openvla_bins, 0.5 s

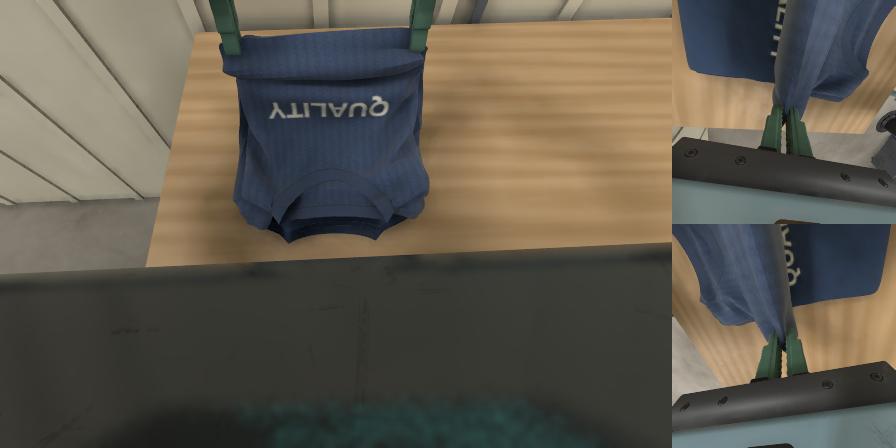R 111 -255 419, 2 60 80, -5 -80 60, 8. L -139 -245 411, 1 60 80, 5 80 -60, 7. Base. Head -3 66. Camera 1303, 0 -41 -91

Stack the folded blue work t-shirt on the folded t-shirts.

126 110 168 140 128 128 16 126 110 168 140 127 128 15 128 128 128 128 128
